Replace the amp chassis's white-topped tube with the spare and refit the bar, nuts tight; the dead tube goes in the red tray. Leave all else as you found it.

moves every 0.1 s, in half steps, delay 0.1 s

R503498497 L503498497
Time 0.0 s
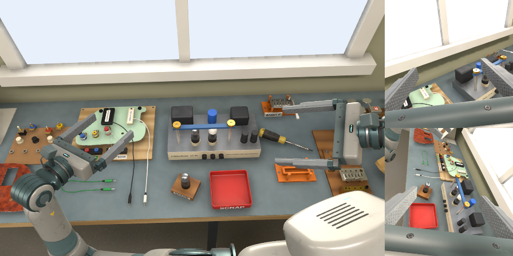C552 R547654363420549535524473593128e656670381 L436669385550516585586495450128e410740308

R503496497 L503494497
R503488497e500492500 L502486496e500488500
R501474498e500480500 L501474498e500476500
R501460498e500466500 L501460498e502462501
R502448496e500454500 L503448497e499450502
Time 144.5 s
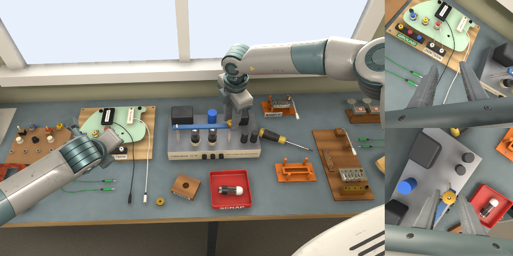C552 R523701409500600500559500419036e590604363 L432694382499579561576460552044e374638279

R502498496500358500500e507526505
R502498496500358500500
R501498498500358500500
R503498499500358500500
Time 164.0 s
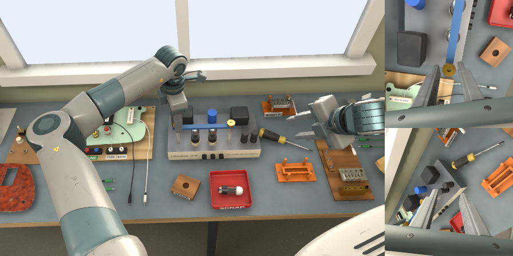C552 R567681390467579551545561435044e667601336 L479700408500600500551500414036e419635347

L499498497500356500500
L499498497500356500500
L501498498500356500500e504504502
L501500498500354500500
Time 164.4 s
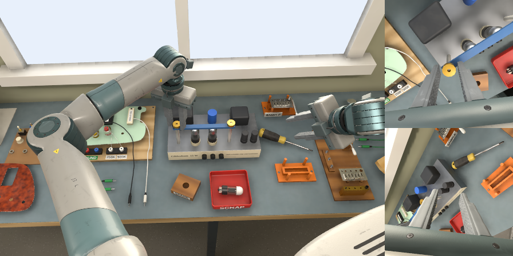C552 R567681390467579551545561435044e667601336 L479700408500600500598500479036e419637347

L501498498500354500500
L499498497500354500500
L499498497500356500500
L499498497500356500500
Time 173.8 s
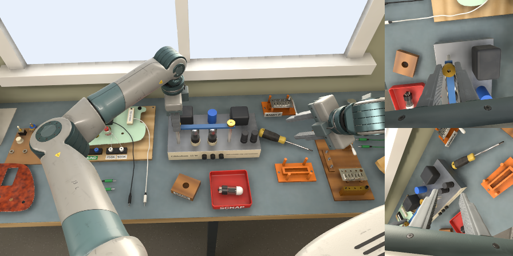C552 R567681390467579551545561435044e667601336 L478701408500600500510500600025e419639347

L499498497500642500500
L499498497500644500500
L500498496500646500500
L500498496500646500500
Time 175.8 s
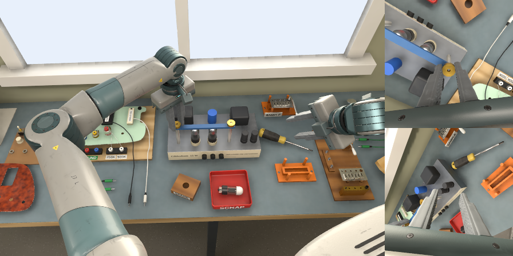C552 R567681390467579551545561435044e667601336 L479701408500600500412500453024e419633347

L497498497500646500500
L497498497500646500500
L497498497500620500500
L497498497500576500500
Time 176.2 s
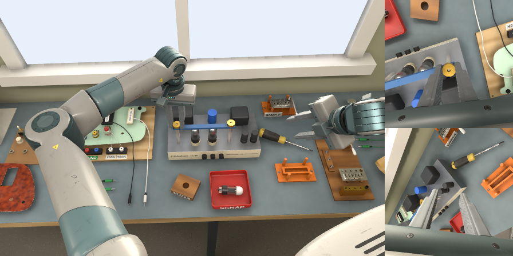C552 R567681390467579551545561435044e667601336 L479701408500600500405500532024e419633347

hold
hold
hold
hold
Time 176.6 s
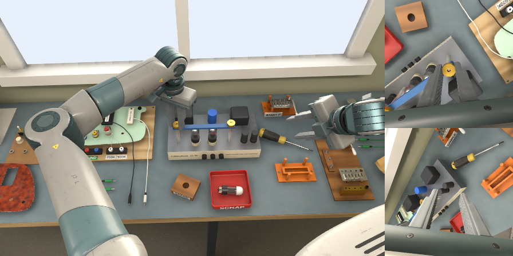C552 R567681390467579551545561435044e667601336 L479701408500600500411500546024e419633347

L497498497500500500512
hold
hold
hold
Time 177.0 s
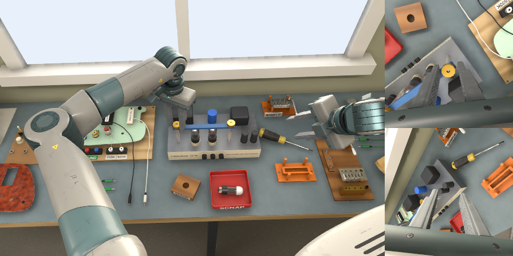C552 R566681390467579551545561435044e667601336 L478701408500600500411500546036e419632347

L501498498500492500500
L501498498502454501500
L501498498502410501500e507498505
L501498498500376500500
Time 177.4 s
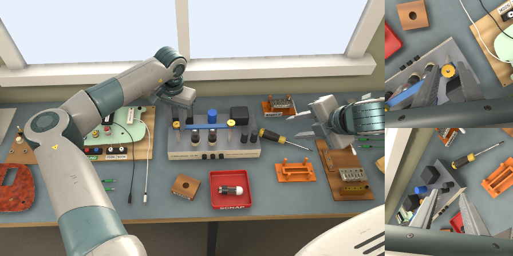C552 R567681390467579551545561435044e667601336 L478701408499600500404499527036e419633347

L501496498500360500500
L502498496500356500500
L502498496500354500500
L501498498500354500500
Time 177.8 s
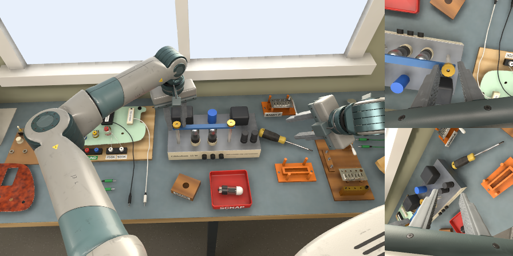C552 R567681390467579551545561435044e667601336 L478701408499600500414499449036e419633347

L499498497501354498500
L499498497500356500500
L499498497500356500500
L501498498500356500500
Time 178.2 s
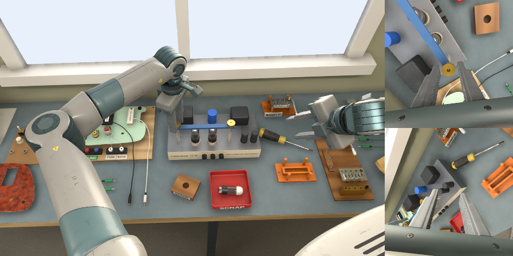C552 R567681390467579551545561435044e667601336 L478701408500600499479499402036e419634347

L501498498502354501500e502500501
L501498498502354501500
L499498497500354500500
L499498497500356500500
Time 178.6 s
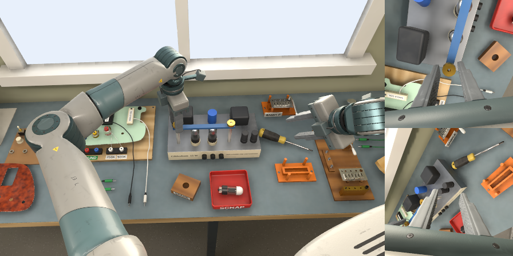C552 R567681390467579551545561435044e667601336 L479701408500600500558500419036e419635347

L499498497500356500500
L501498498500356500500
L501498498500354500500
L501498498500354500500
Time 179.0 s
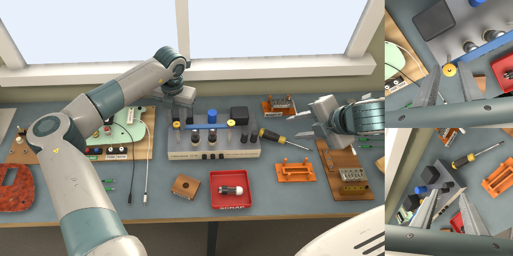C552 R567681390467579551545561435044e667601336 L478701408500600500599500488036e419636347

L499498497500354500500
L500498496500356500500
L500498496502356501500
L501498498502356501500
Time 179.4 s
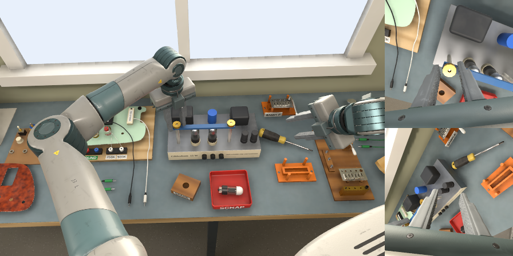C552 R567681390467579551545561435044e667601336 L478701408501600500576500565036e419638347

L501498498500354500500
L501498498500354500500e510506507
L499498497500362500500
L499498497500402500500
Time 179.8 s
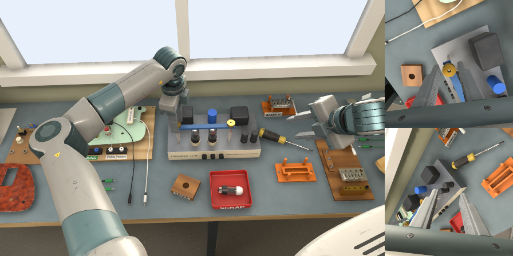C552 R567681390467579551545561435044e667601336 L478701408500600500504500600036e419640347

L499498497500446500500
hold
L501498498500494500464
hold
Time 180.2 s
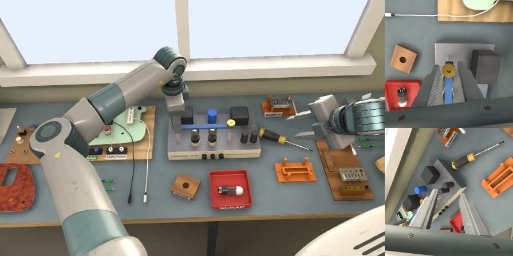C552 R567681390467579551545561435044e667601336 L478701408500600500480500598032e419640347

hold
hold
L501498498500508500500
L501498498500546500500
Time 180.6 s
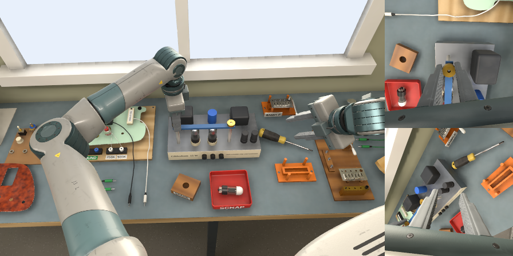C552 R566681390467579551545561435044e667601336 L478701408500600500481500598024e419640347

L501498498500592500500
L501498498500626500500
L501498498500640500500
L500498496500642500500
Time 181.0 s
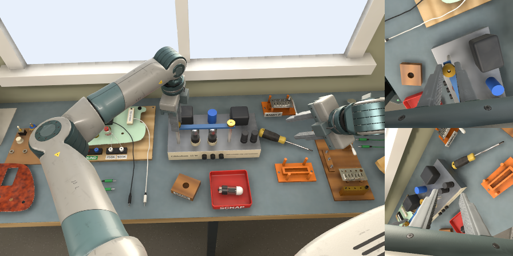C552 R566681390467579551545561435044e667601336 L478701408500600500539500592024e419639347

L500498496500644500500
L500498496500644500500
L500498496500646500500
L500498496500646500500
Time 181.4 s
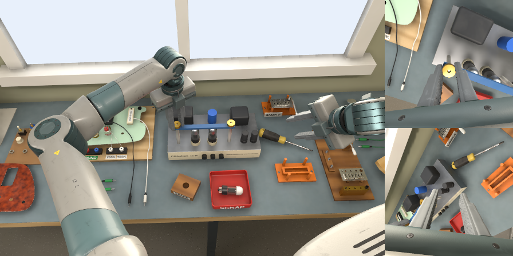C552 R567681390467579551545561435044e667601336 L479701408500600500594500534024e419638347

L500498496500646500500
L498498495500644500500
L498498495500644500500e503488503
L498498495500644500500
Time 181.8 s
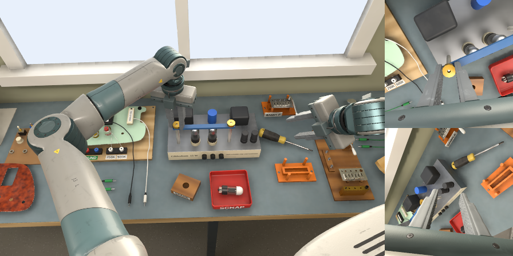C552 R567681390467579551545561435044e668601336 L479701408501600500589499454024e419636347

L498498495500646500500
L498498495500646500500
L497498497500646500500
L495498496502644501500
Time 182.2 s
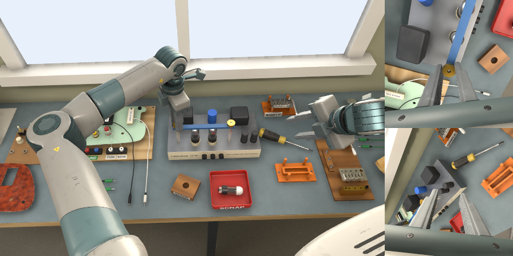C552 R567681390467579551545561435044e668601336 L479701408500600499526499403024e419635347

L495498496502644501500
L495498496500644500500
L494498498500646500500
L496498498500646500500
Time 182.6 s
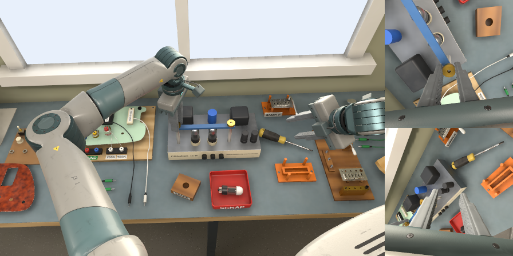C552 R567681390467579551545561435044e667601336 L479701408500600499446500416024e419634347

L496498498500646500500
L496498498500644500500
L496498498500644500500e505490504
L496498498500644500500
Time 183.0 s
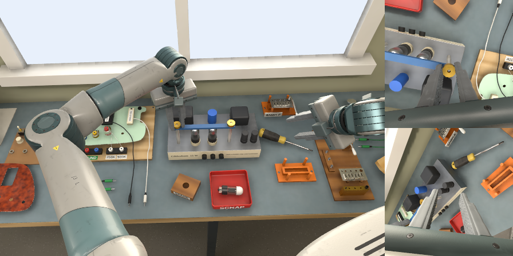C552 R567681390467579551545561435044e667601336 L479701408500600500402500482024e419633347

L498498499500638500500
L498498499500600500500
L498498499
hold
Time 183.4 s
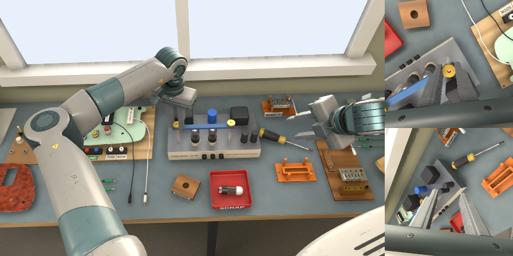C552 R567681390467579551545561435044e667601336 L479701408499600500410500543024e419632347

hold
hold
hold
L498498499500500500512
hold
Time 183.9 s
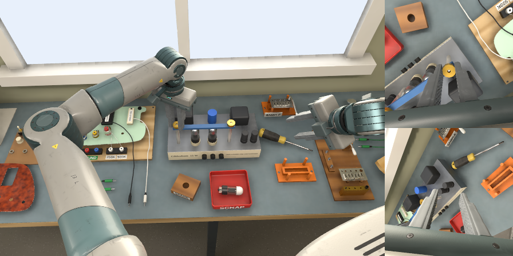C552 R567681390467579551545561435044e667601336 L479701408499600500411500545024e419632347

hold
hold
L502498496500474500500
L502498496500432500500
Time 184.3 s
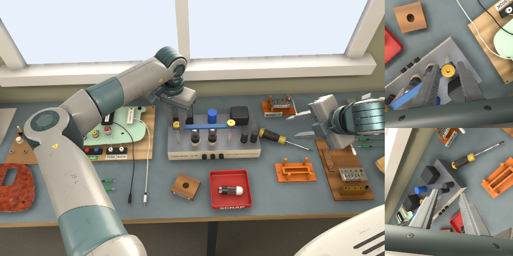C552 R566681390467579551545561435044e667601336 L478701408500600500411500545036e419632347

L501498498500390500500
L501498498500368500500
L499498497500358500500
L499498497502356501500
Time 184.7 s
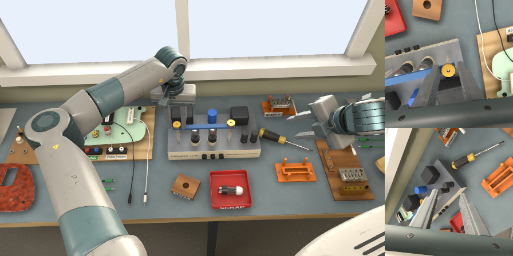C552 R567681390467579551545561435044e667601336 L478701408500600499401500488036e419633347

L499498497502356501500
L501498498502356501500e504502502
L502498496501356498500
L501498498501356498500
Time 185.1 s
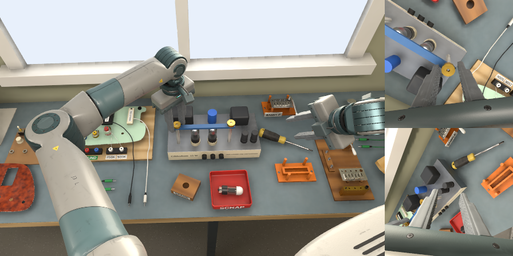C552 R567681390467579551545561435044e667601336 L478701408499600500442499419036e419634347

L501498498501356498500
L499498497500356500500
L499498497500356500500
L501498498500356500500
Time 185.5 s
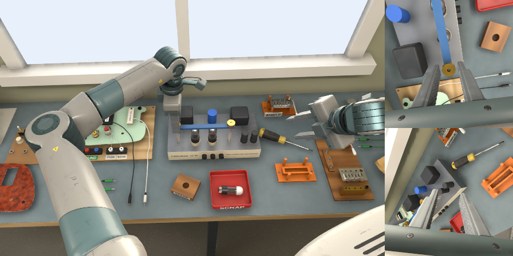C552 R567681390467579551545561435044e667601336 L478701408500600500510500400036e419635347

L501498498500356500500
L501498498500356500500
L501498498500356500500e504504502
L499498497500356500500
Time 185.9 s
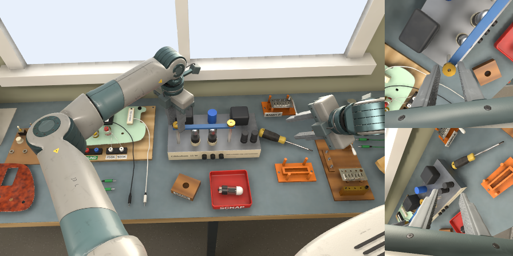C552 R567681390467579551545561435044e667601336 L478701408500600500585500448036e419636347

L500498496500356500500
L499498497500356500500
L501498498500356500500
L501498498500356500500
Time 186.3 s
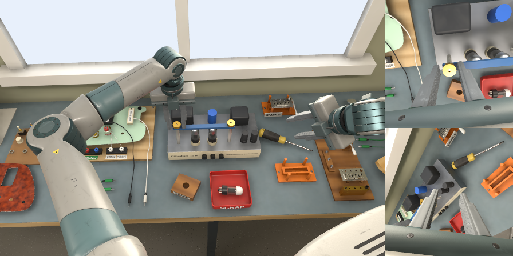C552 R567681390467579551545561435044e667601336 L478701408501600500599500517036e419637347

L501498498500356500500
L499498497500356500500
L499498497500356500500
L499498497500356500500
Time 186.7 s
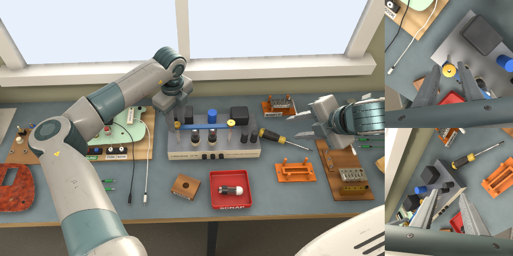C552 R567681390467579551545561435044e667601336 L478701408501600500546500589036e419639346

L502498496499380502500e507506503
L502498496499424502500
hold
hold
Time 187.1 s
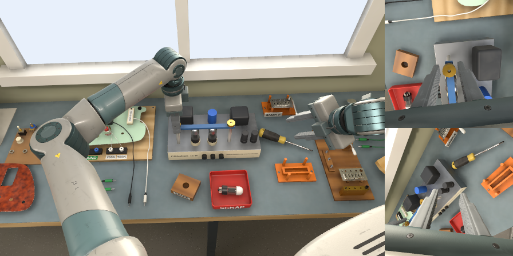C552 R567681390467579551545561435044e667601336 L479701408500600500486500599036e419640347

L499498497500498500464
hold
hold
L499498497
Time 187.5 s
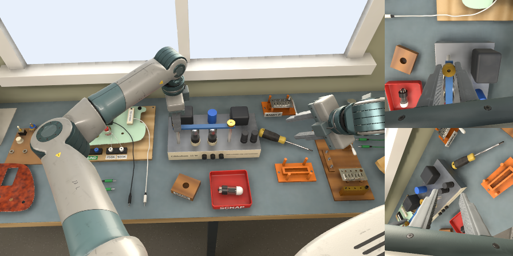C552 R567681390467579551545561435044e667601336 L479701408500600500483500599025e419640347

L499498497500522500500
L499498497500562500500
L499498497500600500500
L499498497500622500500
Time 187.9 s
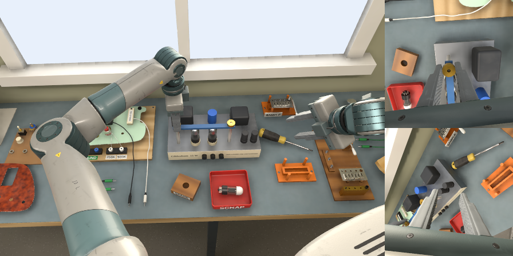C552 R567681390467579551545561435044e667601336 L479701408500600500502500600025e419640347

L499498497500628500500
L499498497500630500500
L499498497500632500500
L499498497500632500500
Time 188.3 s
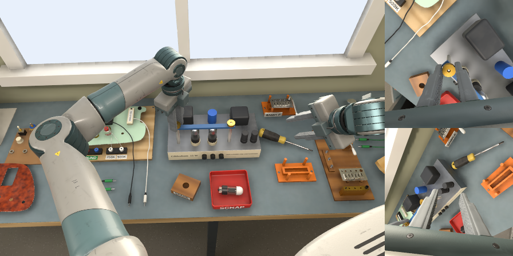C552 R567681390467579551545561435044e667601336 L479701408500600500568500573025e419638347

L499498497500632500500
L499498497500630500500
L499498497500630500500
L499498497500632500500
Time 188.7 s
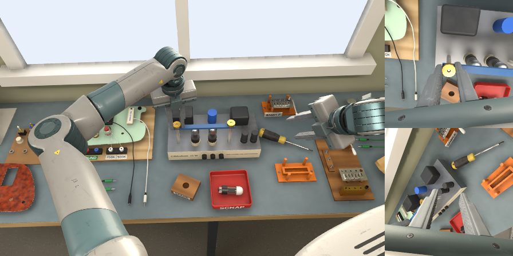C552 R567681390467579551545561435044e667601336 L479701408500600500600500507025e419637347

L497498497500632500500e503488503
L497498497500632500500
L497498497500632500500
L497498497500632500500
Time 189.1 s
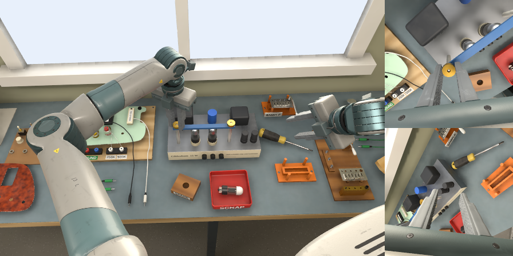C552 R567681390467579551545561435044e667601336 L479701408500600500578500437025e419635347

L497498497500632500500
L497498497500630500500
L497498497500630500500
L497498497499630502500
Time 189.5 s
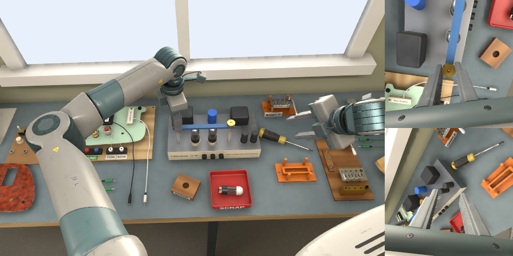C552 R567681390467579551545561435044e667601336 L479701408501600500514500401025e419635347

L497498497500628500500
L497498497500624500500
L497498497500618500500
L497498497502616501500
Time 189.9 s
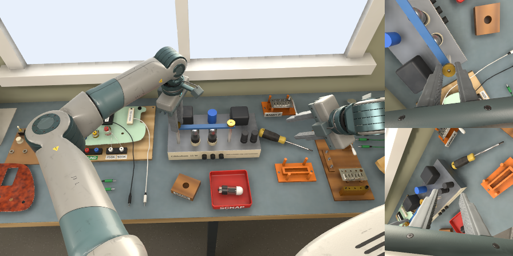C552 R567681390467579551545561435044e667601336 L479701408500600499445500416025e419634347

L497498497502616501500
L499498497502616501500
L500498496499616502500
L498498495499616502500
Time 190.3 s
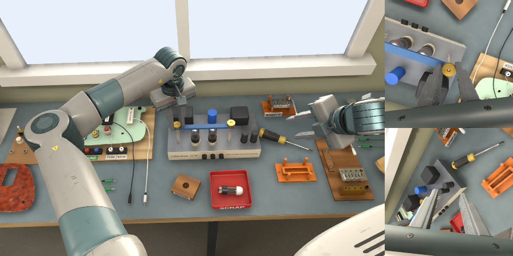C552 R567681390467579551545561435044e667601336 L479701408500600500406500466026e418633347

L497498497499596502500
L497498497500562500500
hold
hold
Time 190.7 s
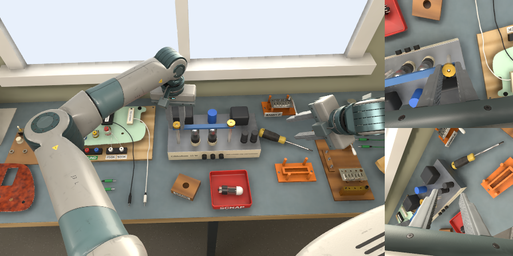C552 R567681390467579551545561435044e667601336 L479701408500600500401500514025e418633347

hold
hold
L499498497499502502518
hold
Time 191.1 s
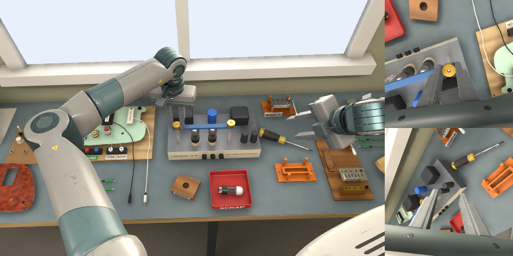C552 R567681390467579551545561435044e667601336 L479701408500600500401500516028e418633347

hold
hold
L501492498
L501468498e503480503
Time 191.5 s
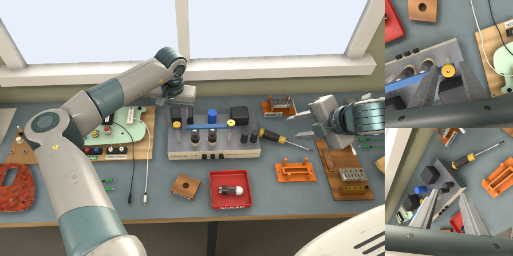C552 R566681390467579551545561435044e667601337 L478701408500600500401500517043e419633347

L497440497503500499500
L481418489509498500500
L459414478518494499500
L432432466529490499500
